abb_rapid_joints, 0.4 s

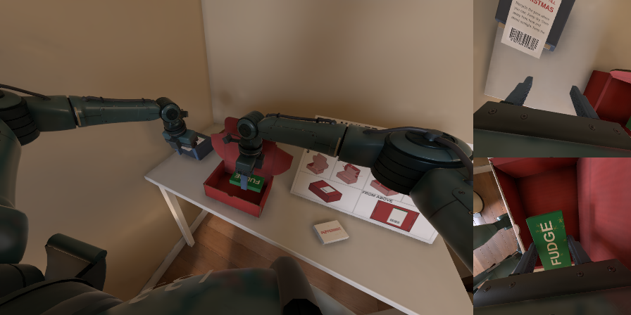R joints 91 -4 -99 67 94 -82 -12, 474 85 97, 0 0 -100, 99 -13 -1, 56. L joints 106 56 -119 90 94 -63 27, 536 343 105, 21 -3 -98, -8 -100 1, 74. Torso joints 351. Base. Camera 111 23 508, 73 21 -65, 27 -96 0
T_ROB_R: MoveAbsJ [90.5,-3.7,-99.0,67.5,94.3,-81.8,-12.1], vmax, fine, tool0;
T_ROB_R: g_MoveTo 56.4;
T_ROB_L: MoveAbsJ [105.5,56.2,-119.1,89.9,93.6,-63.1,27.5], vmax, fine, tool0;
T_ROB_L: g_MoveTo 74.4;
Set_torso [351.4];
Set_base [0.0,0.0,0.0];

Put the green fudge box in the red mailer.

T_ROB_R: MoveAbsJ [84.1,-10.6,-101.3,57.6,90.6,-77.9,-11.8], vmax, fine, tool0;
T_ROB_R: g_MoveTo 53.6;
T_ROB_L: MoveAbsJ [105.6,56.2,-119.1,90.0,93.6,-63.1,27.5], vmax, fine, tool0;
